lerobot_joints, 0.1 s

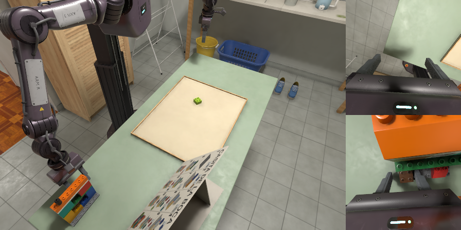R joints 64 115 -140 79 5 22 -89, 68 -702 25, 32 -11 -94, -32 -95 0, 54. L joints -48 130 28 120 -55 10 149, 403 280 178, 0 0 -100, 0 -100 0, 110. Torso joints 798. Base. Camera 478 -962 795, -14 66 -74, 97 22 1
{"right_j1.pos": 63.6, "right_j2.pos": 114.6, "right_j3.pos": -139.9, "right_j4.pos": 79.3, "right_j5.pos": 4.8, "right_j6.pos": 21.7, "right_j7.pos": -88.7, "right_grip.pos": 49, "left_j1.pos": -47.8, "left_j2.pos": 130.0, "left_j3.pos": 28.2, "left_j4.pos": 120.2, "left_j5.pos": -54.6, "left_j6.pos": 9.7, "left_j7.pos": 148.8, "left_grip.pos": 100, "t1.pos": 798.3, "forward.pos": 0.0, "left.pos": 0.0, "turn_left.pos": 0.0}

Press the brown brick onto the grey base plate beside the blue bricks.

{"right_j1.pos": 63.0, "right_j2.pos": 115.0, "right_j3.pos": -139.3, "right_j4.pos": 79.8, "right_j5.pos": 4.7, "right_j6.pos": 21.7, "right_j7.pos": -88.9, "right_grip.pos": 49, "left_j1.pos": -47.7, "left_j2.pos": 129.9, "left_j3.pos": 28.1, "left_j4.pos": 120.2, "left_j5.pos": -54.6, "left_j6.pos": 9.7, "left_j7.pos": 148.8, "left_grip.pos": 100, "t1.pos": 798.4, "forward.pos": 0.0, "left.pos": 0.0, "turn_left.pos": 0.0}
